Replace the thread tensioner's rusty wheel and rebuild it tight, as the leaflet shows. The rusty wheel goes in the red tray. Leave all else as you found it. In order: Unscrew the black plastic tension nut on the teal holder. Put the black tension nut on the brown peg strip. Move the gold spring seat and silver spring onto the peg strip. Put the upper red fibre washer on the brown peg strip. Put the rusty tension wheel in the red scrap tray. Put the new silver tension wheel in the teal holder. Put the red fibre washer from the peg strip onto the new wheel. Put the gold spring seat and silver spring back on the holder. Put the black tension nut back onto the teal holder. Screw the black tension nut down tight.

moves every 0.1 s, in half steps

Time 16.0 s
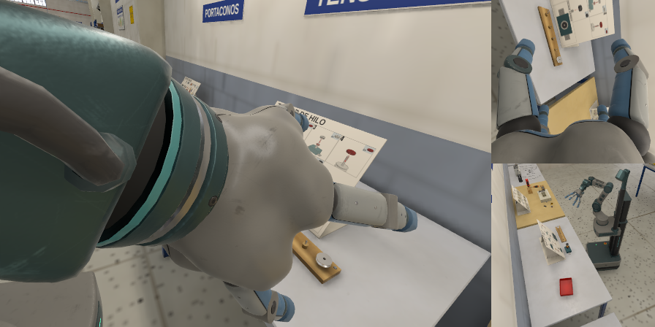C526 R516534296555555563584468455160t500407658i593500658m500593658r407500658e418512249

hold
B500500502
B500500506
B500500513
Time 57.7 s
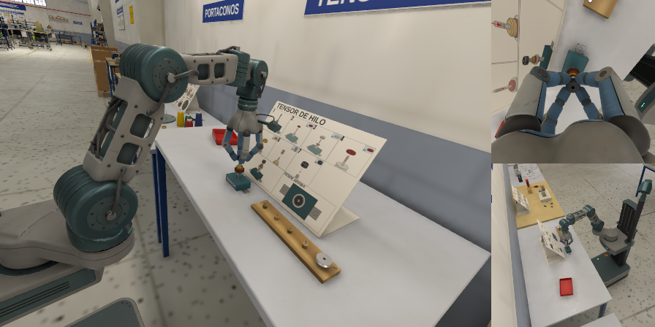C526 R506577418500600500403500476020t500480656i519500656m500519656r480500656e459514363

R500498500500436500500
R500500500500476500500
R498500501
hold
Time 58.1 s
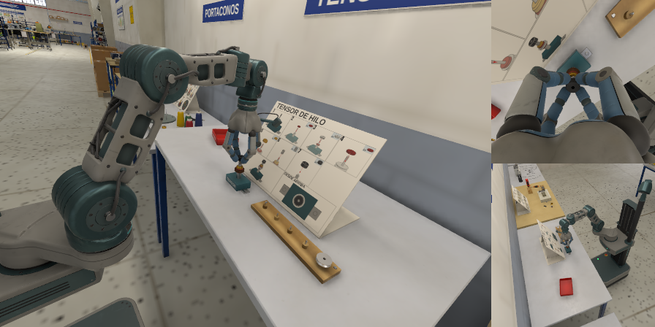C526 R506577418500600500414500449020t500480656i519500656m500519656r480500656e459514363

R500496500
R500486500
R501472497500502500500
R508458488500514500500
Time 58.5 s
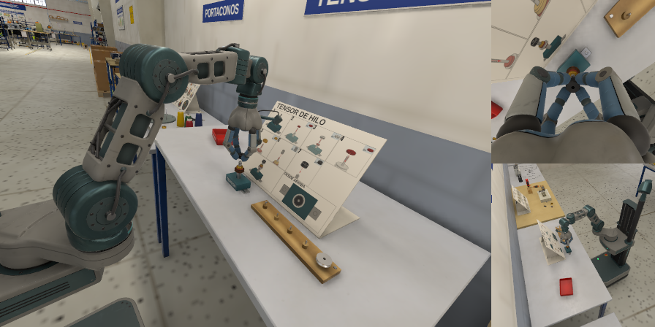C526 R506574418500600500414500450020t500480656i519500656m500519656r480500656e459514363

R515454476500528500500e497488497
R524474461500546500500e495486489
R530498449500558500500e498490481
R534512443500564500500e504494474
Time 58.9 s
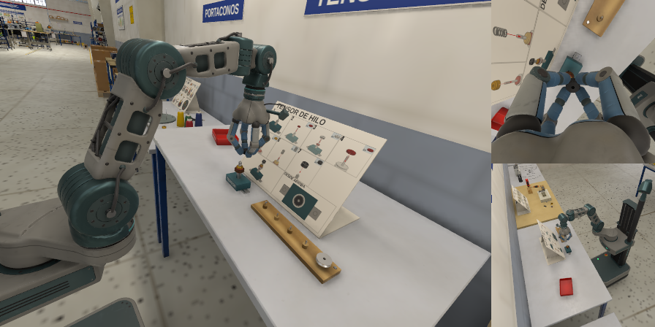C526 R511568410500600500402500478020t500480656i519500656m500519656r480500656e459512361

R534514443500566500500
R534514445500566500500
R534514445500564500500
R534514443500564500500
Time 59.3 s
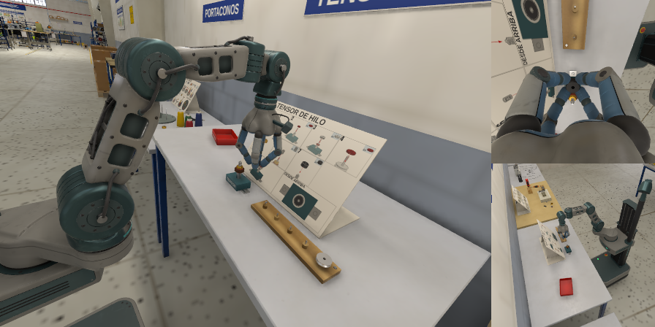C526 R518571398500600500404500527020t500480656i519500656m500519656r480500656e461511355

R534512443500564500500
R534512445500566500500
R534514445500566500500
R534514445500564500500
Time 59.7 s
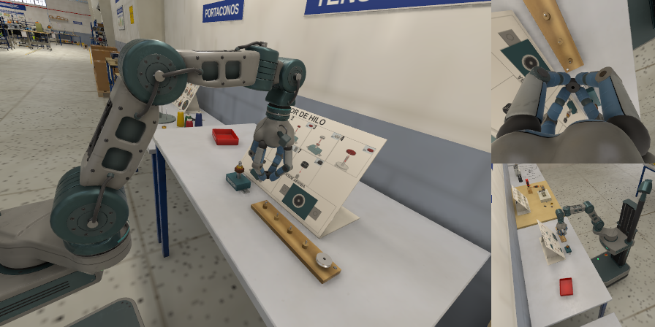C526 R526574386500600500427500569020t500480656i519500656m500519656r480500656e463512350

R534512443500564500500t500513494i478499488r522499487
R534512445500564500500
R534512445500564500500
R534514445499564498500
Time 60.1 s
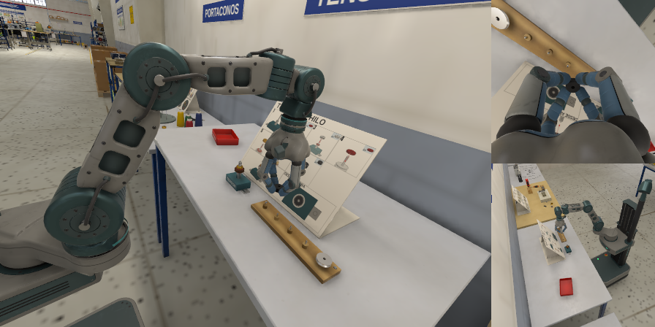C526 R533577374500600500467500594020t500480656i519500656m500519656r480500656e466513347

R534514445499566498500
R534520445500564500500
R532528448500560500500
R521542464500542500500t500512494i478499488m500479488r522499488
